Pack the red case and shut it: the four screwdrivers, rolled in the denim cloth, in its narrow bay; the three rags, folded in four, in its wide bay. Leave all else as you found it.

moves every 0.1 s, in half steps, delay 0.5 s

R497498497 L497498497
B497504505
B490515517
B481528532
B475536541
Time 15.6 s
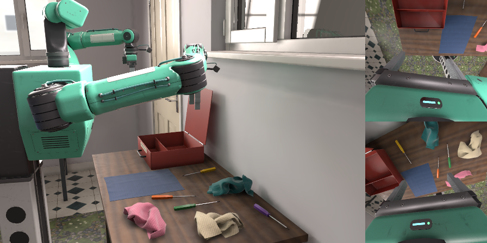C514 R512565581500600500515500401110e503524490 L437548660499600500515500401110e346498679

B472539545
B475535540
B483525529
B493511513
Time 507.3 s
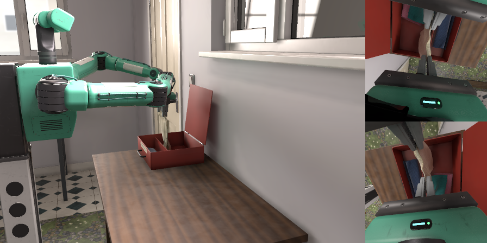C514 R475600693493598520595500532004e469552590 L465597711507598480405500467004e374524750

hold
hold
hold
hold
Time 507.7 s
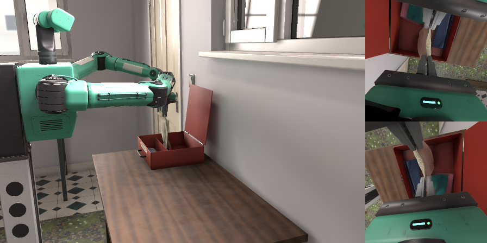C514 R475600693493598520595500532004e469552589 L465597711507598480405500467004e374524750

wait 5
R497486497 L498486496
R495474496 L498474496
R495470496 L497470497
R495472496 L497472497
R497482497 L497482497e505490497
hold
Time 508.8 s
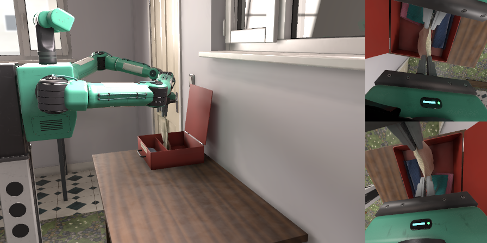C514 R475600693493598520595500532004e469552589 L465597711507598480405500467004e374524750

L500498497
hold
hold
hold
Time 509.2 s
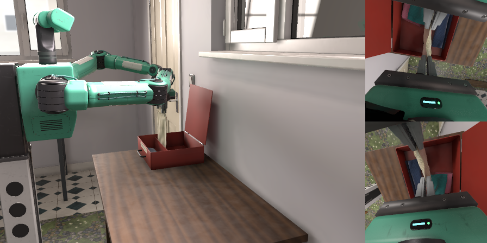C514 R474594693493598520595500532004e470550589 L465592711507598480405500467004e373522750

hold
hold
hold
hold
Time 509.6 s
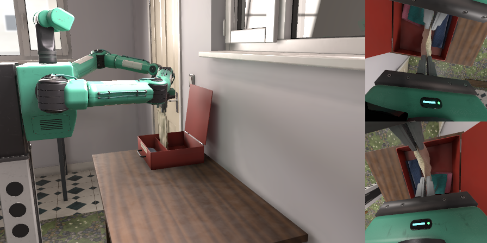C514 R474594693493598520595500532004e470549590 L465592711507598480405500467004e373521750

hold
hold
hold
hold
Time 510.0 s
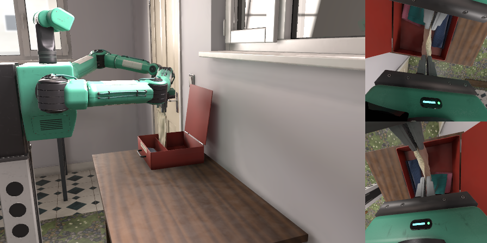C514 R474594693493598520595500532004e470549590 L465591711507598480405500467004e373521750

hold
hold
hold
hold
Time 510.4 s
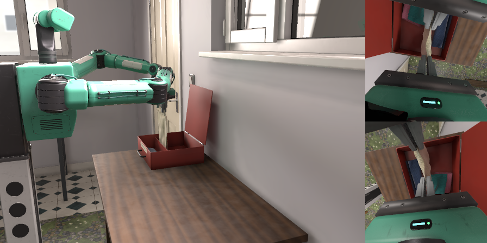C514 R474594693493598520595500532004e470549589 L465591711507598480405500467004e373521750

hold
R498508496 L500508497
R498518496 L500518497
R500522497501500498500 L501522498501500498500
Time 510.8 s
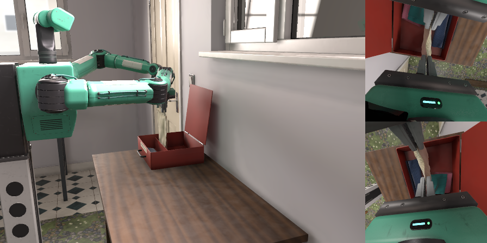C514 R474594693493598520595500532004e470549589 L465591711507598480405500467004e373521750

R501520498 L503520500
R510518501501500496500 L512518502501500496500
R522516505502500494500 L522516505502500494500
R528516508503500490500 L529516509503500490500
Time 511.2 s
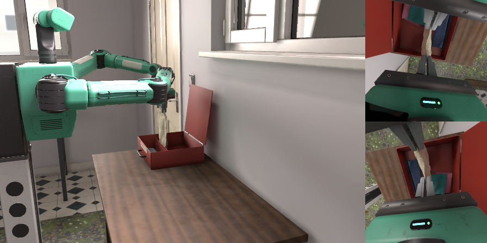C514 R474594693493598520595500532004e470550589 L465592711507598480405500467004e373522750

R530518507503500487500 L535518508506500487500
R533520507504500485500 L536520510504500485500e515506494
R535524508506500484500 L536524510504500485500
R536530510506500484500 L538528511506500484500
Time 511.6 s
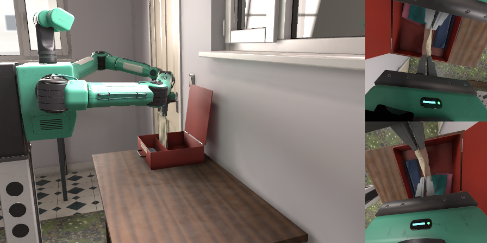C514 R475599693495598520595498532004e469552589 L467597712508598481405502468004e375524750

R536536510506500484500 L538534511507500482500
R538538511506500484500e492510506 L538538511507500482500
R536538510507500482500 L538540511506498484500
R535536508507500482500 L536536510506498484500
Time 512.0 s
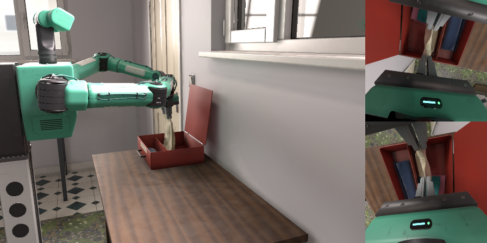C514 R482604695503597523594489532004e469554590 L474602714517597483406511468004e378526750

R535534508507500482500 L535532508506500481500
R532532509506500481500 L533532510507500480500e518520494
R530530507506500481500 L531532510508500481500e519516493
R526528506507500482500 L523528507507500482500e515518494
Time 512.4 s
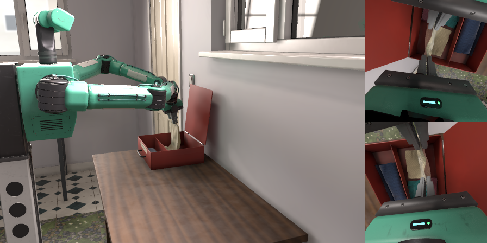C514 R491612698515595527592477531004e468556591 L483610717529595488408524469004e381530749

R520528504506502484500 L520526504506500484500e511522496
R514526502504502485500 L515526504504500485500e515520494
R512526502505500488500 L510526503505498488500
R507524501505500491500 L507522501503498490500
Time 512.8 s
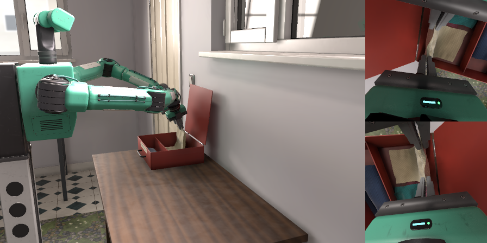C514 R499621701528591531588463530004e466560593 L491619720541591492412537470004e384534748

R504520498505500491500 L506520500502500491500
R501510498 L501510498502500494500
hold
L497498497
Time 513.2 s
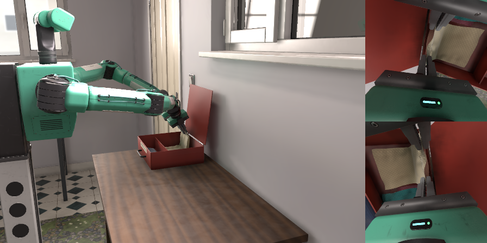C514 R504628703539585534583451528004e465563594 L496626722552585495417549472004e387537747

R498496496
hold
hold
hold
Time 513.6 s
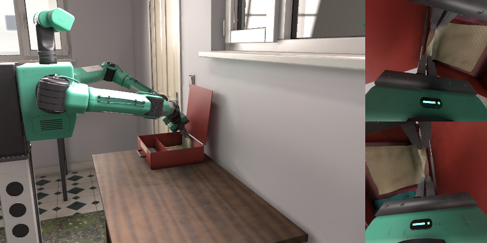C514 R506632703543582537580446527004e465566593 L498630723557582497421554473004e387540747

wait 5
R495506496498500506500 L494506495498500506500
R491516495495500512500 L490516494497500513500
R485518493494500516500 L484520491496500517500
R479518490493500520500 L478520489493500520500
R473516488493500523500 L471520488492500522500
